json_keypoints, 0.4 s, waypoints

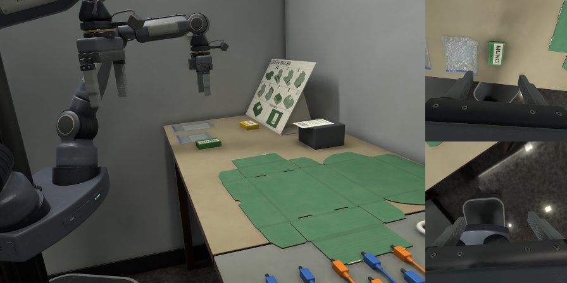R 411 -171 1076, 0 0 -100, 0 -100 0, 110. L 508 316 1007, 0 0 -100, 44 -90 0, 80. Base. Camera 772 -829 1173, -20 93 -29, 98 19 -8
{"right": {"points": [411.4, -171.0, 1196.0, 411.2, -106.0, 1075.9, 411.2, -236.0, 1076.0]}, "left": {"points": [508.0, 317.0, 1126.9, 529.7, 271.8, 1007.1, 485.9, 361.2, 1006.7]}, "base": [0.0, 0.0, 0.000]}

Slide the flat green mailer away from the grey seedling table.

{"right": {"points": [410.9, -170.5, 1196.7, 410.8, -105.5, 1076.7, 410.8, -235.5, 1076.7]}, "left": {"points": [507.8, 317.4, 1127.1, 529.6, 272.1, 1007.3, 485.7, 361.5, 1006.9]}, "base": [23.9, -39.9, 0.065]}
